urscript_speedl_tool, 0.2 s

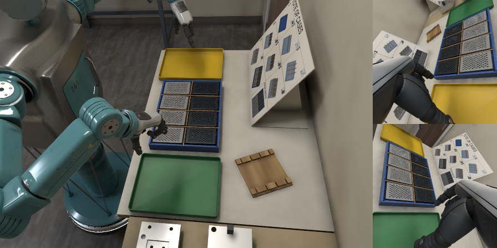R -147 638 484, 0 100 0, 72 0 70, 51, tips 15 2 125, 16 93 125, 6 43 74. L -62 667 995, 0 100 0, -56 0 83, 70, tips 15 12 123, 15 -103 125, 6 -43 74. Base. Camera 826, -6 76 64, 100 8 0

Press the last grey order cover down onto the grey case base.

speedl(in_tool([-0.002, -0.007, -0.004, 0.00, 0.00, 0.00]), a=5) # right
rq_move(117) # right
set_thumb([0.000, 0.000, 0.000]) # right
set_index([0.000, 0.000, 0.000]) # right
set_middle([0.000, 0.000, 0.000]) # right
speedl(in_tool([0.000, 0.000, 0.000, 0.00, 0.00, 0.00]), a=5) # left
rq_move(70) # left
set_thumb([0.000, 0.000, 0.000]) # left
set_index([0.000, 0.000, 0.000]) # left
set_middle([0.000, 0.000, 0.000]) # left
set_base([0.000, 0.000, 0.00])
